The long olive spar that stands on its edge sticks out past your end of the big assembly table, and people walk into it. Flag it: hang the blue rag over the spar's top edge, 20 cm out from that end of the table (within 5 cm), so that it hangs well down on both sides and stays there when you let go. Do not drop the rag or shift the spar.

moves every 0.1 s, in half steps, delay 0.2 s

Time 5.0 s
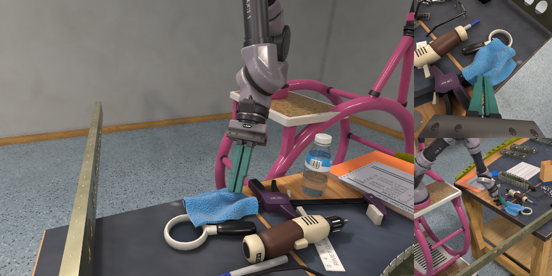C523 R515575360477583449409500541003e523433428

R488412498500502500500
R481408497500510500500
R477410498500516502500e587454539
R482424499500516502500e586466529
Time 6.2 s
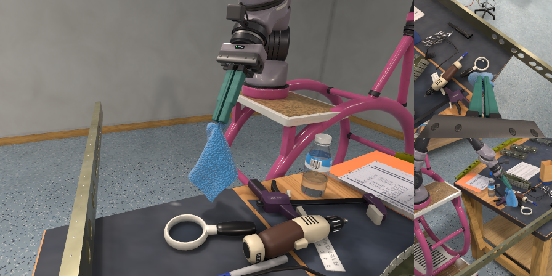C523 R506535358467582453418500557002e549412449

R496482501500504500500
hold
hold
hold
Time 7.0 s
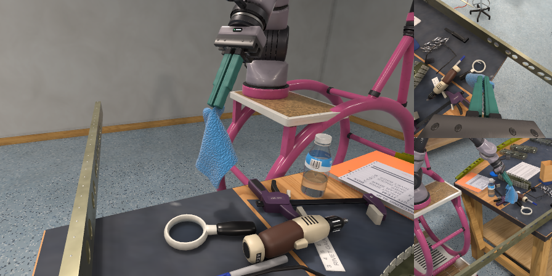C523 R504529358465582455421500561002e546410454

hold
hold
hold
hold
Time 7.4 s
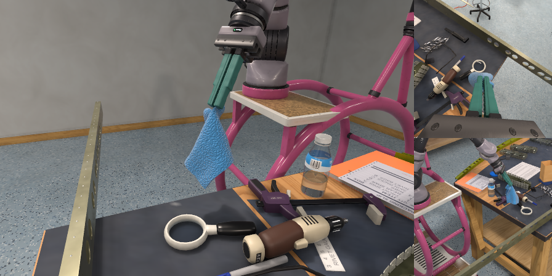C523 R504529358465582455421500561002e546410454

hold
hold
hold
hold
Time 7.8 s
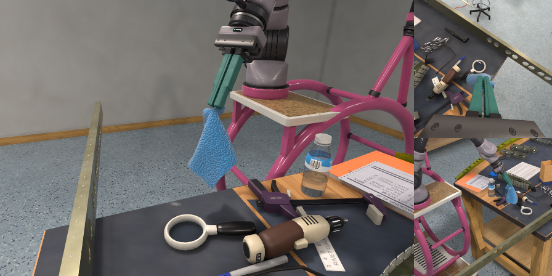C523 R504529358465582455421500561002e546410454

hold
hold
hold
hold
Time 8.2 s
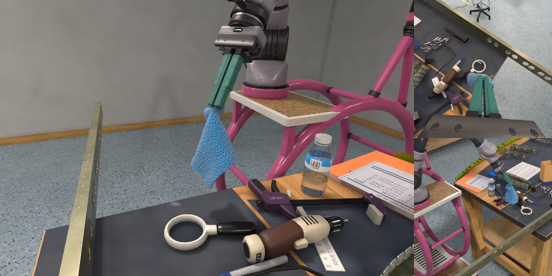C523 R504529358465582455421500561002e546410454

hold
hold
hold
hold
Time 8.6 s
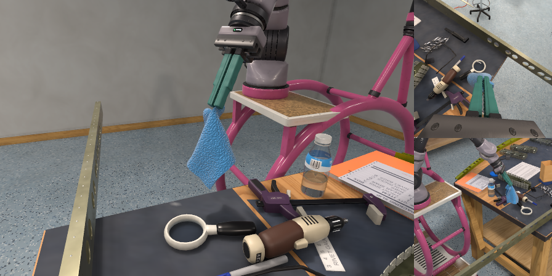C523 R504529358465582455421500561002e546410454

hold
hold
hold
hold
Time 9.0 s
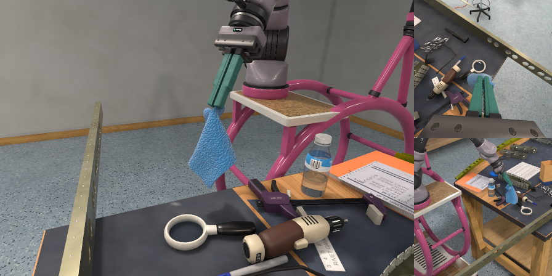C523 R504529358465582455421500561002e546410454

hold
hold
hold
hold
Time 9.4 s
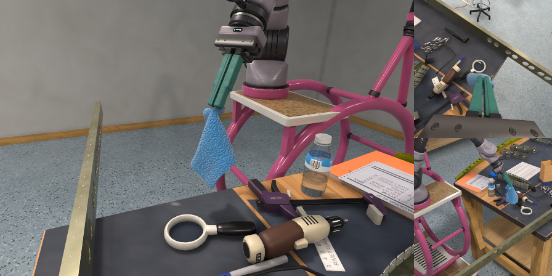C523 R504529358465582455421500561002e546410454

hold
hold
hold
hold
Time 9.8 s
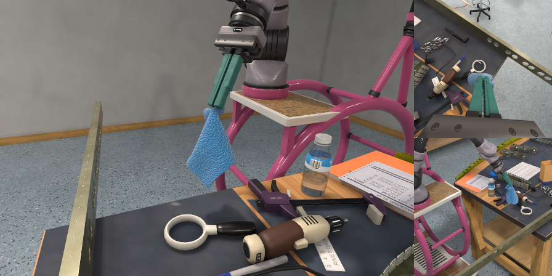C523 R504529358465582455421500561002e546410454

hold
hold
hold
hold
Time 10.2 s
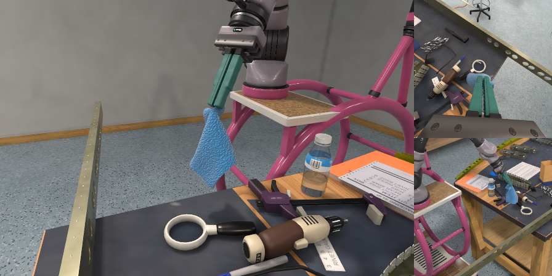C523 R504529358465582455421500561002e546410454

hold
hold
hold
hold
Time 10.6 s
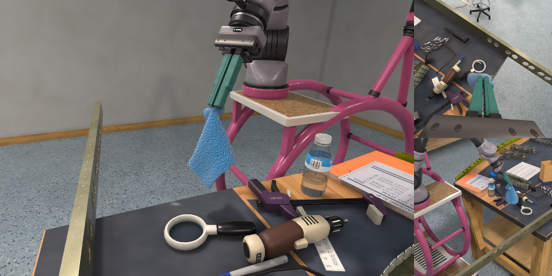C523 R504529358465582455421500561002e546410454

hold
hold
hold
hold
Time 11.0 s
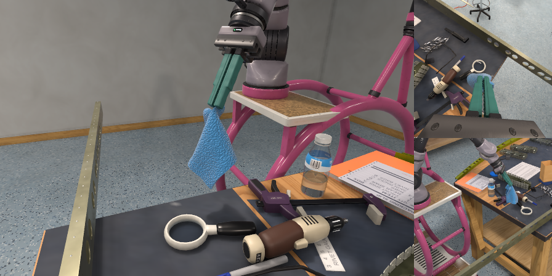C523 R504529358465582455421500561002e546410454

hold
hold
hold
hold
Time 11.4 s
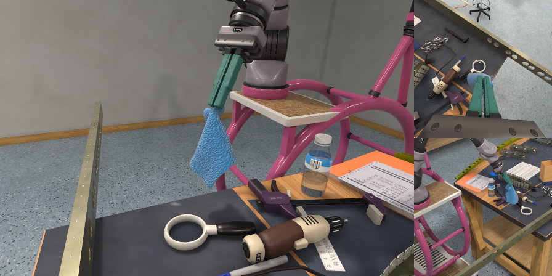C523 R504529358465582455421500561002e546410454

hold
hold
hold
hold
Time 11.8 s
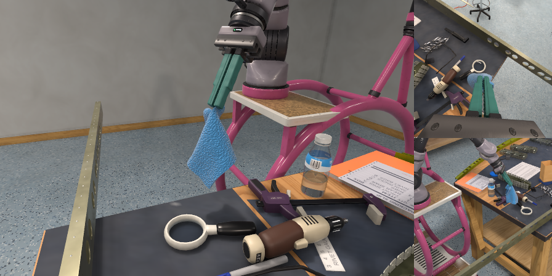C523 R504529358465582455421500561002e546410454

hold
hold
hold
hold
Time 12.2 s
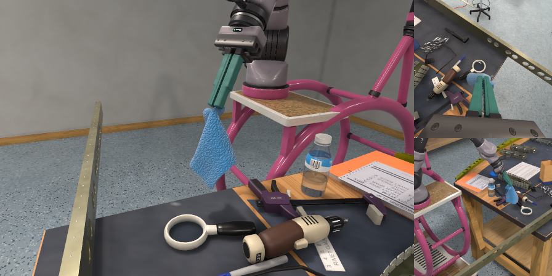C523 R504529358465582455421500561002e546410454

hold
hold
hold
hold
